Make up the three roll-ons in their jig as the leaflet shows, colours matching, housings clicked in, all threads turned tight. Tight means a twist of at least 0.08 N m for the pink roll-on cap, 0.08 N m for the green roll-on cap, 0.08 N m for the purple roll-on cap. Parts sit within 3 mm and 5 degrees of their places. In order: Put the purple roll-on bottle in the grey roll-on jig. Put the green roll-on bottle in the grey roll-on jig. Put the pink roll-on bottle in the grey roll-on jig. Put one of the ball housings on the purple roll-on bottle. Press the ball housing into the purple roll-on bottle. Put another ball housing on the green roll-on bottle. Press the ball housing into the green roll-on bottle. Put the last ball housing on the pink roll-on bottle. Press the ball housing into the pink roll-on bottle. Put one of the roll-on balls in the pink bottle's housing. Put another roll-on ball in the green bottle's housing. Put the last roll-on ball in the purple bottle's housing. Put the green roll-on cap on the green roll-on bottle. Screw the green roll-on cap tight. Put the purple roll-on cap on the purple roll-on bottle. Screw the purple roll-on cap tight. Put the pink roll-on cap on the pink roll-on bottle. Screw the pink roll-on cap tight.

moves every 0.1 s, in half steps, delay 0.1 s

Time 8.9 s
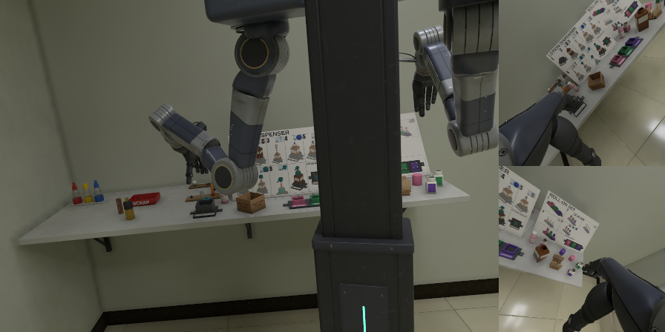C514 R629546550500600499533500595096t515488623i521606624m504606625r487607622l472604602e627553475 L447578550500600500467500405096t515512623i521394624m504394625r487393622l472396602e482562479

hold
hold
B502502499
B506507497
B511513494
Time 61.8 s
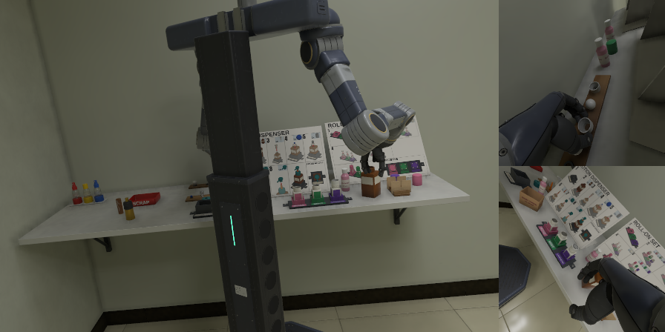C514 R599599576500600500459500591049t515515624i524578626m507579625r490540566l478539559e568547492 L467628708511599487424500435026t515476625i524433626m506437626r490460566l478460559e450561626

L500472496500502500500r500500497l501500497
L503448495499504497500m500503499r500500497
L509432489499512497500i499505499m500504499r500500497l500500498
L515424481500520496500t501491498i499506499m500505499r500500497l500500498
L523412474499528493500t501490498r500500497l500500498
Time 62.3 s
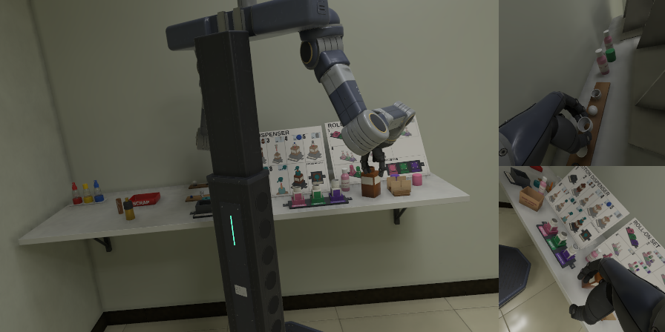C514 R599599576500600500459500591049t515515624i524579626m507579625r490540566l478539559e568547492 L468618707511598487422501438023t515473624i524434625m506436625r490460563l479460556e450561625

L534404468499534493500t502489497i499506498r500500497l501499498
L544398465498538495500t502487497i499507498m500505498r500500497l500499498e487490516
L557394463498538495500l500499498
L565396461499534497500r500499498l500500498
L574400461503532499500l500499498
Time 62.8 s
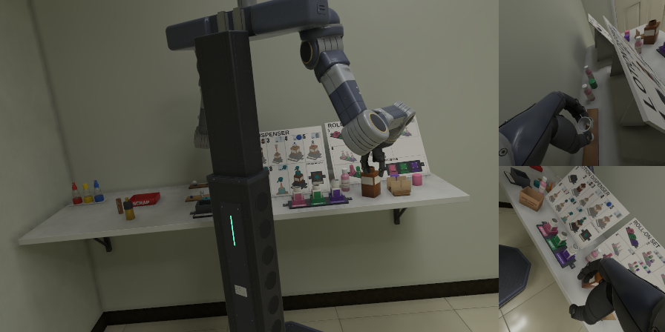C514 R599599576500600500459500591049t515515624i524579626m507579625r490540566l478539559e568547492 L479591698512598483406505465022t515473624i524435625m507436625r490460559l479459553e448560627

L580406459503530502500
L582410459503528502500r499499499
L585416453503530502500
L586424447503534502500e504472550
L582440438503540504500r500498499e489464553
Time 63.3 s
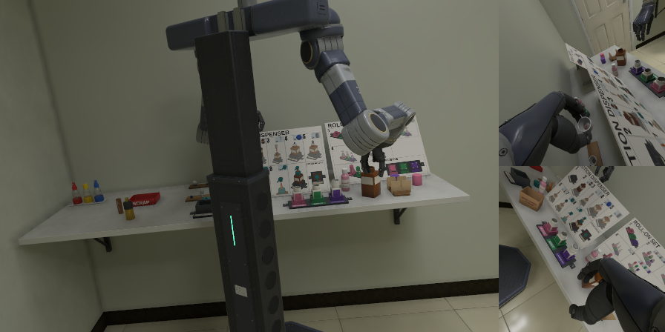C514 R599599576500600500459500591049t515515624i524579626m507579625r490540566l478539559e568547492 L501566687505599484400504494022t515473624i524435625m507436625r490459557l478458551e451556636

L575458427501544503500e483460552
L565484419497546501500e484464541
L558510416497546501500e498478529
L557538410497546501500e518500508
L558558408497544501500e533516493
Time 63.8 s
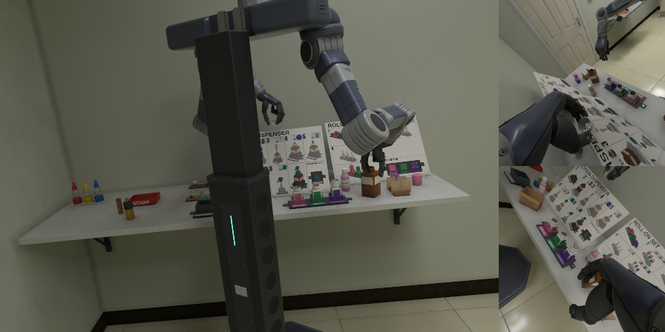C514 R599599576500600500459500591049t515515624i524579626m507579625r490540566l478539559e568547491 L521558667495599485406500535022t515473624i524435625m507436625r490457556l478458551e448547648

L555570409497540501500e536522484
L551576412498538499500e536524481
L548580413498536499500e536522481
L546580413500534500500e536518484
L545578411501534498500e540512486
